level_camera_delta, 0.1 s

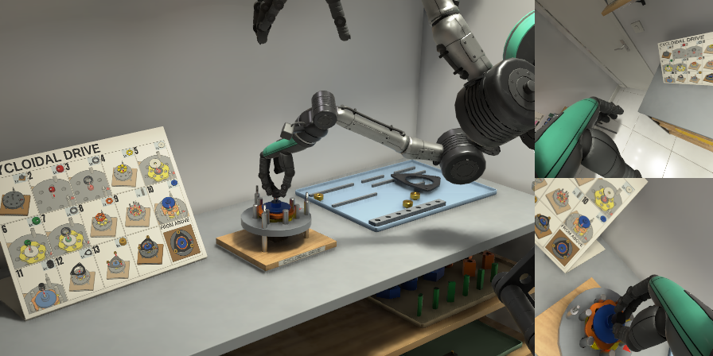R 20 635 1702, -1 100 0, -80 -1 60, 12, tips 15 32 124, 24 60 125, 6 58 125, -10 43 56, -22 42 51. L 52 207 1198, 0 100 -1, 100 0 3, 96, tips 15 12 123, 21 -106 124, 4 -106 125, -13 -107 122, -28 -104 102. Base. Camera 1572, 0 34 94, 100 0 0

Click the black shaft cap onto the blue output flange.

R499504500500500500488t501514495i499493498m499493497r500499500l500500500 L500500500 B500500500
